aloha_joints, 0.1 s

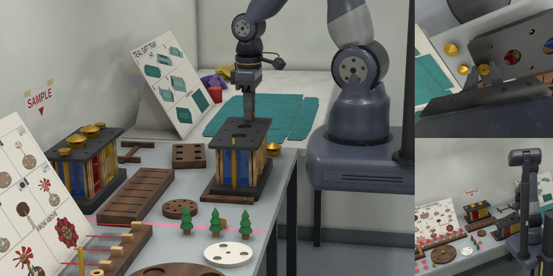R joints 14 18 121 0 40 167, 335 -67 148, 1 0 -100, 3 100 0, 27. Torso joints 536. Base. Camera 36 1616 620, 23 -93 -30, -97 -23 -3
[0.246, 0.318, 2.116, 0.007, 0.700, 2.922, 0.24, 0.536, 0.000, 0.000, 0.000]

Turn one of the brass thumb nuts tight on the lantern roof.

[0.246, 0.316, 2.116, 0.006, 0.703, 2.854, 0.19, 0.536, 0.000, 0.000, 0.000]
